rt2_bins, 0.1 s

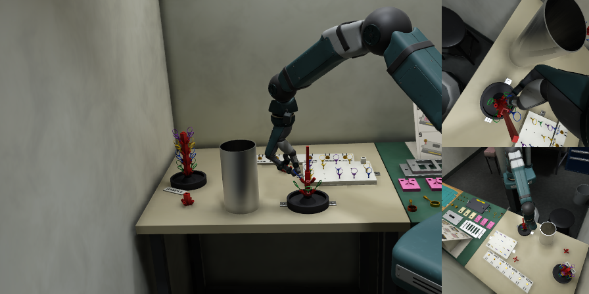R 600 5 103, -44 -35 -83, 69 46 -56, 0, tips 15 38 124, 17 50 125, 6 44 71. Base. Camera -373 868 653, 79 -51 -34, -57 -82 -8

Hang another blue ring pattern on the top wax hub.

0 128 128 128 128 128 128 239 128 128 128 129 126 127 128 128 128 128 128 128
